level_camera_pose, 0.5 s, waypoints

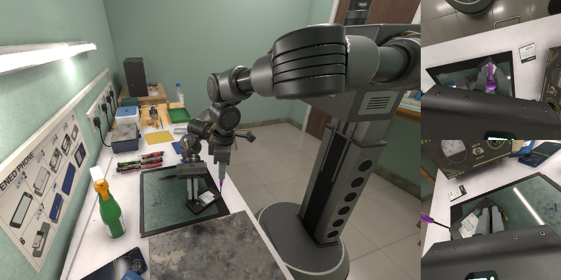R -62 492 492, 9 51 -85, -99 0 -11, 8. L 39 403 510, 0 100 0, -13 0 -99, 16. Camera 521, 0 48 88, 100 0 0
R485623373509551415401500489008 L510601377500600500487500401016

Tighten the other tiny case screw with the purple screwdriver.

R485624373509552415401500489009 L509602377500600500422500437000
